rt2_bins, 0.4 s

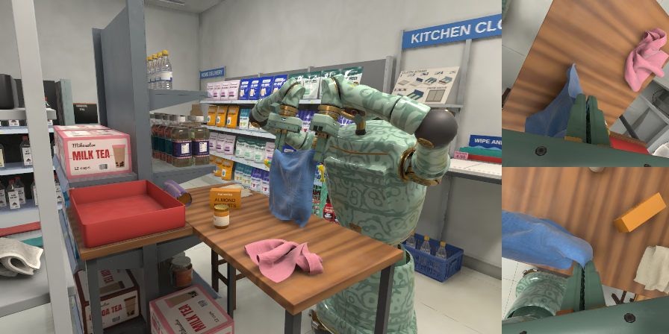R 517 -93 221, 26 -1 -97, 51 -85 14, 2. L 522 100 223, 26 0 -97, 91 34 24, 2. Base. Camera 1198 715 374, -56 -80 -20, -82 57 2

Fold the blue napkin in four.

0 112 129 157 125 110 137 253 111 136 158 132 110 117 251 128 128 128
